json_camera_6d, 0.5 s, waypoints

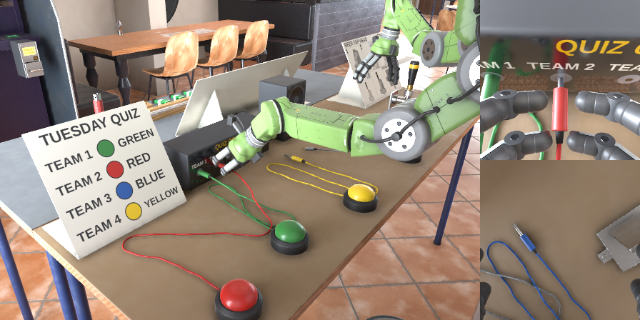R 500 -299 1422, -13 85 51, 97 -1 26, 126, tips 18 -74 147, 18 74 147, -18 74 147, -18 -74 147. L -38 16 1085, -50 47 72, 66 -33 67, 20, tips 18 19 131, 18 -17 130, -18 -14 130, -18 14 130. Base. Camera 546, 0 -90 -44
{"right": {"position": [0.500, -0.299, 1.422], "rotation": [-0.229, -0.523, 0.821, 0.965, -0.011, 0.262], "gripper": 0.126, "thumb": [0.018, -0.074, 0.147], "index": [0.018, 0.074, 0.147], "middle": [-0.018, 0.074, 0.147], "ring": [-0.018, -0.074, 0.147]}, "left": {"position": [-0.038, 0.016, 1.085], "rotation": [-0.558, -0.817, 0.147, 0.660, -0.329, 0.675], "gripper": 0.020, "thumb": [0.018, 0.019, 0.131], "index": [0.018, -0.017, 0.130], "middle": [-0.018, -0.014, 0.130], "ring": [-0.018, 0.014, 0.130]}, "base": [0.000, 0.000, 0.000]}

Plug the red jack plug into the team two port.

{"right": {"position": [0.501, -0.299, 1.422], "rotation": [-0.229, -0.524, 0.821, 0.965, -0.011, 0.262], "gripper": 0.126, "thumb": [0.018, -0.074, 0.147], "index": [0.018, 0.074, 0.147], "middle": [-0.018, 0.074, 0.147], "ring": [-0.018, -0.074, 0.147]}, "left": {"position": [-0.037, 0.017, 1.084], "rotation": [-0.558, -0.817, 0.147, 0.660, -0.329, 0.675], "gripper": 0.018, "thumb": [0.018, 0.018, 0.131], "index": [0.018, -0.017, 0.131], "middle": [-0.018, -0.008, 0.131], "ring": [-0.018, 0.008, 0.131]}, "base": [0.000, 0.000, 0.000]}
